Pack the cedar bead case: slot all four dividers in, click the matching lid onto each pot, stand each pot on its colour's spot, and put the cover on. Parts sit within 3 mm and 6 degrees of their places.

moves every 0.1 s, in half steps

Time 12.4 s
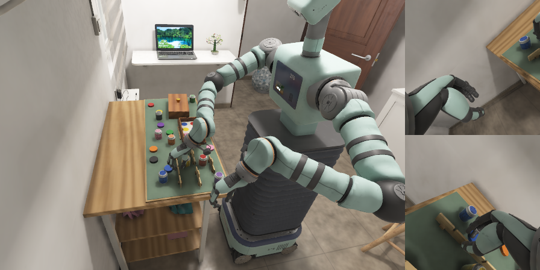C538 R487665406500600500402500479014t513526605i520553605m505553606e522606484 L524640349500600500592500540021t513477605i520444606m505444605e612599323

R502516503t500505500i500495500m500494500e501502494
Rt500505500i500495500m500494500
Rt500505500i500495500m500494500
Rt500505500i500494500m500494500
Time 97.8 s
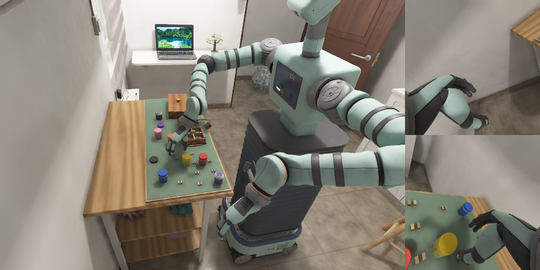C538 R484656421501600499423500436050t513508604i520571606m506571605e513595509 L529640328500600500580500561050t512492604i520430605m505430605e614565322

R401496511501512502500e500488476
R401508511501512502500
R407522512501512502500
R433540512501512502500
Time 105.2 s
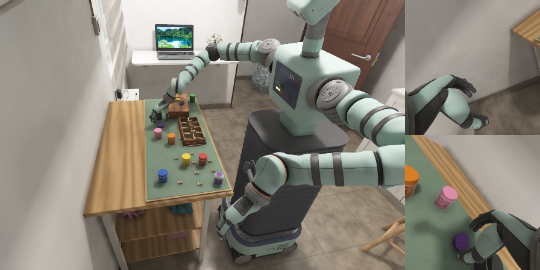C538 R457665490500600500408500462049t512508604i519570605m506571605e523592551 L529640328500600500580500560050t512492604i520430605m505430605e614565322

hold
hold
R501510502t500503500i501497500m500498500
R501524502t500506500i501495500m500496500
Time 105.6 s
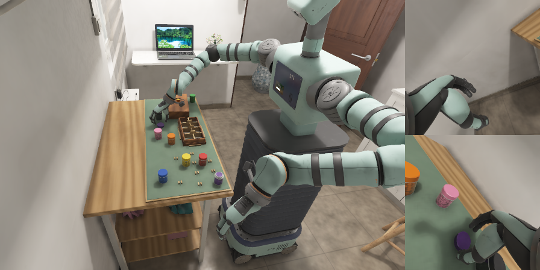C538 R457668490500600501408500462047t512509604i520568605m506570605e523593550 L529640328500600500580500561050t512492604i520430605m505430605e614565322

R503524501
R503514501t500505500i500495500m500496500
R501506502t500504500i500495500m500496500
Rt500504500m500496500
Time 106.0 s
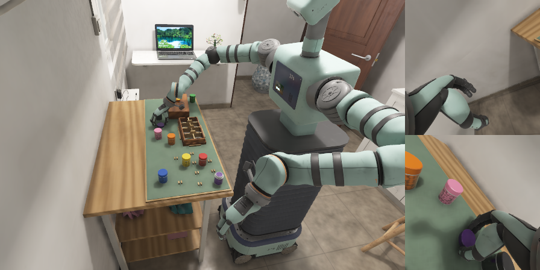C538 R457671490500600500408500462036t513515604i520562605m506565605e523595549 L529640328500600500580500561050t512492604i520430605m505430605e614565322

Rt500504500i500496500m500496500
Rt500504500i500496501m500496501
Rt500499500i500501500m500496501
Rt500501500i499500500m500501500
R503494501t501513497i499494498m500496498
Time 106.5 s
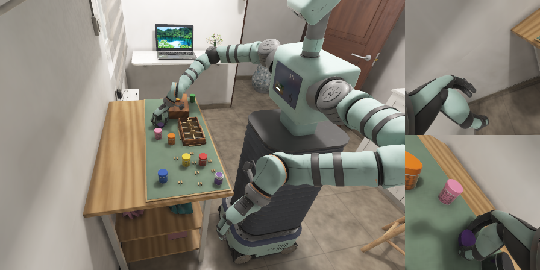C538 R457671490500600500408500462034t512515605i520561605m506561605e523595549 L529640328500600500580500561050t512492604i520430605m505430605e614565322

R508472494499494498500t502526493i498487497m499490496
R516446484499486498500t503533489i498483496m499485495
R533438460500476500500t503531489e493458504
R552442438500470500500i498483495m500485495
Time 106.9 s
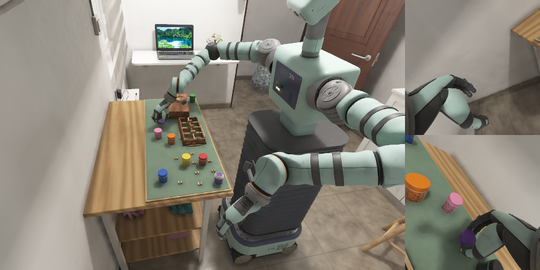C538 R460662485500600500412500452029t512519604i520560605m505561605e522589551 L529640328500600500580500561050t512492604i520430605m505430605e614565322

R562456424500470500500
R566472416500470500500
R568482415499468498500
R568488415499468498500
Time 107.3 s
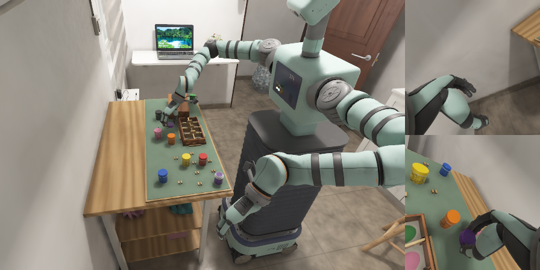C538 R474655467500600500426500433029t512518604i520559605m505561605e520587547 L529640328500600500580500561050t512492604i520430605m505430605e614565322

R570492414499468498500
R571496416500468500500
R571498416500470500500e482508445
R568496415499470498500e483506439
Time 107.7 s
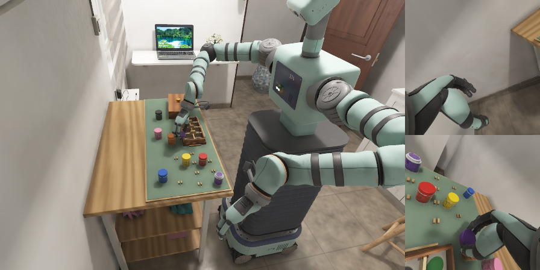C538 R489655448500600501444500417029t512518604i520559605m505561605e516589536 L529640328500600500580500561050t512492604i520430605m505430605e614565322

R568496415499468498500e484508434
R571498416499468498500e486510432
R569496417498470501500e489510427
R569496417498470501500
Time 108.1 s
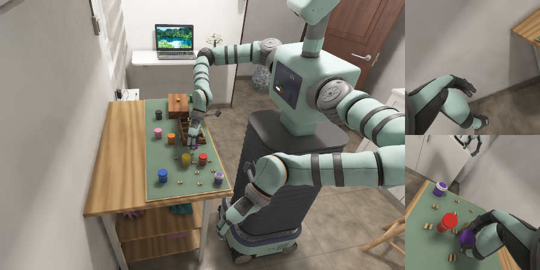C538 R504655428500600501465500406029t512518604i520559605m505561605e512591521 L529640328500600500580500561050t512492604i520430605m505430605e614565322

R569496417499470498500
R569498417499468498500
R569498417498468501500
R566500419498470501500
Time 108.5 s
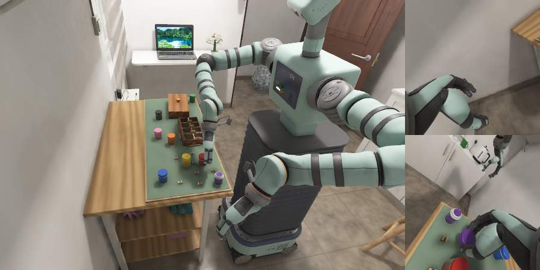C538 R519655409500600501488501401029t512518604i520559605m505561605e513592503 L529640327500600500580500561050t512492604i520430605m505430605e614565322

R558508432499474498500
R546514447499478498500
R527508472498488501500
R508500494
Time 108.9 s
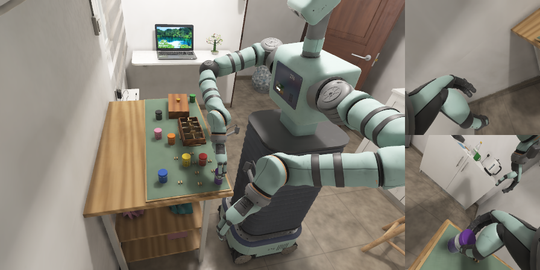C538 R528658396500600501504501400029t512519604i520559605m505561605e516595490 L529640327500600500580500561050t512492604i520430605m505430605e614565322

hold
hold
hold
hold
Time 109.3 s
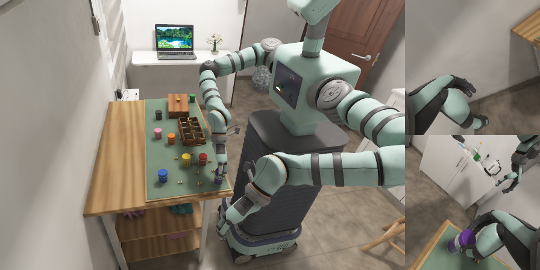C538 R528658397500600500504500400029t512519604i520559605m505561605e516595490 L529640328500600500580500560050t512492604i520430605m505430605e614565322

R501506502495500503500
R501512504493500504500t505531489
R501512504495500503500
R502510503
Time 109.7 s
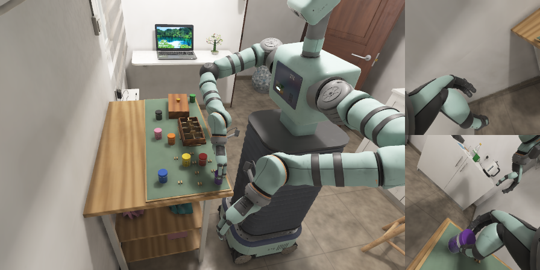C538 R528661397498600497504497400029t513518604i520559605m505560605e516597491 L529640328500600500580500561050t512492604i520430605m505430605e614565322

R504510502
R503510501
R501512502
R502516503
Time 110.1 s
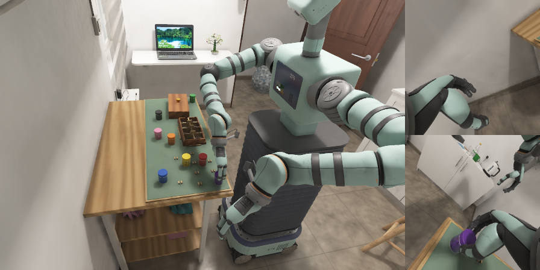C538 R528662397498600496504496400029t513518604i520559605m505560605e517599491 L529640328499600500580500560050t512492604i520430605m505430605e614565322

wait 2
R499512503
hold
R499506503t503529490i498486496m500487496
R499482506501506502500t502524492i499488497m500490497
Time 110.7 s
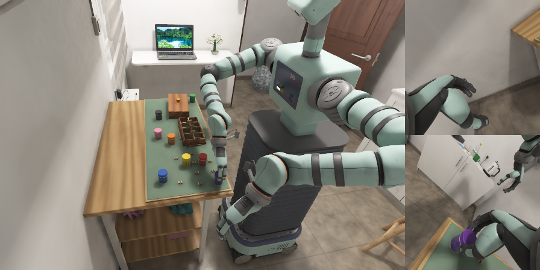C538 R528662397498600496504497400029t513518604i520559605m505560604e517599491 L529640328500600500580500561050t512492604i520430605m505430605e613565322

R496456515501516502500t502520495i499490498m500491498
R490436538500526500500t501516496i499492498m500493498
R486432565500534500500t501510498i499494499m500496499
R480446584500538500500
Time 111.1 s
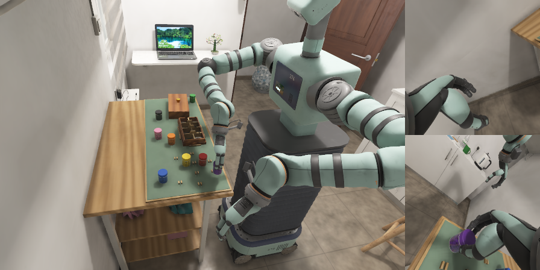C538 R526651404496600498486497401030t513517604i521560605m506561605e513594499 L529640327500600501580500560050t512492604i520430605m505430605e614565322

R475464592500538500500t501511498
R473478596502538499500
R471484597502538499500e499484580
R471490597502538499500e503486580
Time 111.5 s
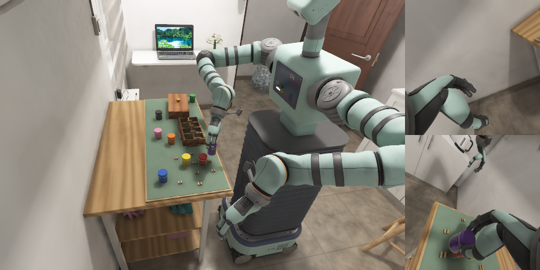C538 R520646425496600498458497409031t513517605i521560605m506561605e512591518 L529640328500600501580500560050t512492604i520430605m505430605e614565322

R473494598502538499500e510490578
R473496598500540500500
R473496598500540500500
R473498598502538499500
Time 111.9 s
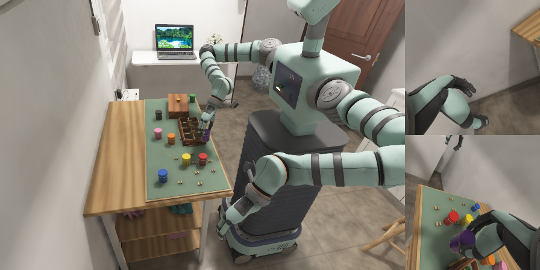C538 R514645446496600498433496426031t513517604i521560605m506561605e516589536 L529640328500600501580500560050t512492604i520430605m505430605e614565322

R473500598503538501500
R471500600503540501500
R471498600502540499500e534476568
R473498598502538499500e537472565
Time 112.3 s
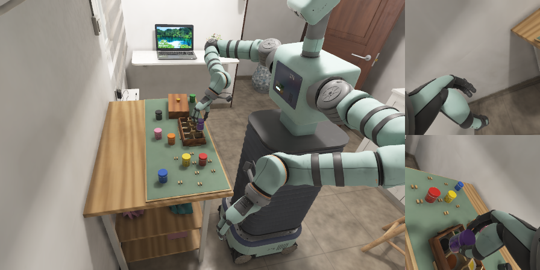C538 R507645467496600500414497449031t513517605i521560605m506561605e523586553 L529640328500600501580500560050t512492604i520430605m505430605e614565322

R473502596503538501500e537480555
R478518578503534501500e529496539
R487530555502528499500
R493522529500518500500
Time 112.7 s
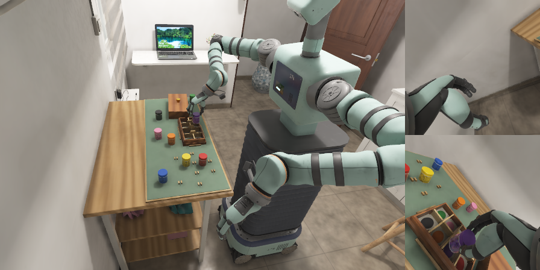C538 R503649484497600501404497472031t513517605i521560605m506561605e530584562 L529640328500600500580500561050t512492604i520430605m505430605e614565322

R497506509t502511498i498494499m500495498
R501498502
hold
hold
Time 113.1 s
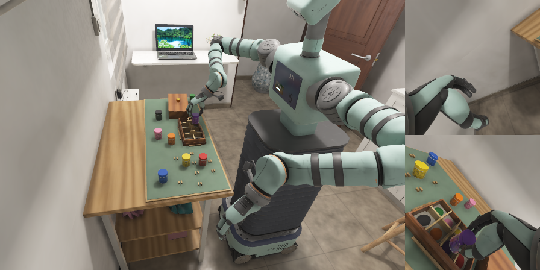C538 R502650485497600501403497474031t514517605i520560606m506561605e530585562 L529640328500600500580500560050t512492604i520430605m505430605e614565322

R501498502
R501500502
R499504503
R498514501
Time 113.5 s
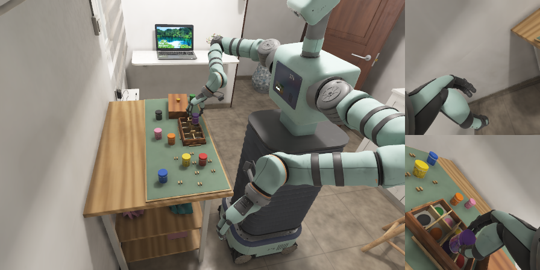C538 R502651485497600502403497474031t514517605i520560606m506561605e530585562 L529640328500600500580500561050t512492604i520430605m505430605e614565322

R501526502
R501532502
R501532502
R503526501
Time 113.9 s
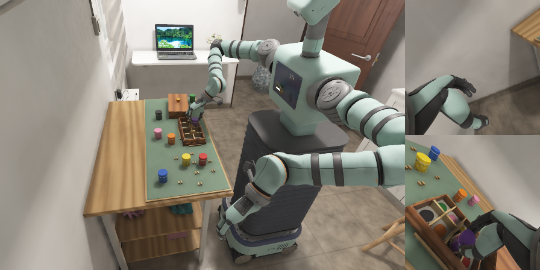C538 R502658485497600502403497474031t514517605i520560606m506561605e530590562 L529640328500600500580500560050t512492604i520430605m505430605e614565322

R502516503
R501508502
hold
hold
